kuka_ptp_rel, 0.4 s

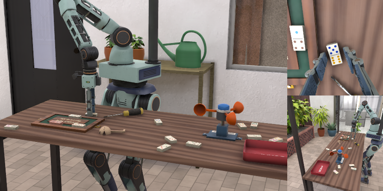R joints 38 51 55 137 -80 40 -39, 341 64 30, -1 0 -100, -86 -51 1, 46. Torso joints 387. Base. Camera 1741 1423 590, -78 -58 -24, -60 80 0

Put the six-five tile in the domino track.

PTP_REL {A1 -0.03, A2 0.05, A3 -0.14, A4 0.00, A5 -0.15, A6 -0.06, A7 0.08}
